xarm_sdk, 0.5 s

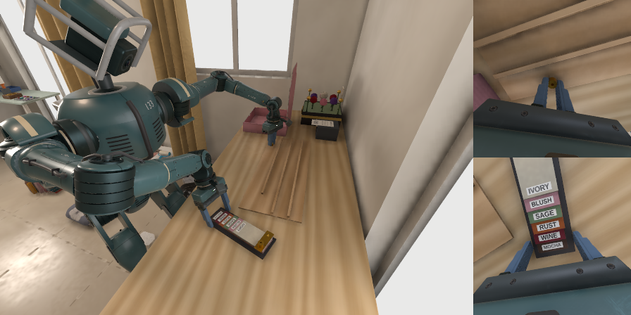R 358 64 17, 29 -1 -96, -5 -100 -1, 79. L 284 604 22, -1 2 -100, -24 -97 -1, 16. Base. Camera 699 -300 563, -49 68 -54, 82 57 -3
right.set_servo_cartesian([357.7, 64.3, 16.6, -179.4, -17.1, -3.3])
right.set_gripper_position(613)
left.set_servo_cartesian([283.7, 604.4, 22.4, -179.2, 0.6, -14.0])
left.set_gripper_position(124)
base.move(0.0, 0.0, 0.0)

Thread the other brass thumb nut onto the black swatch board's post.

right.set_servo_cartesian([357.7, 64.3, 16.7, -179.6, -17.2, -3.2])
right.set_gripper_position(568)
left.set_servo_cartesian([316.8, 584.2, 72.6, -179.1, 0.4, -8.3])
left.set_gripper_position(78)
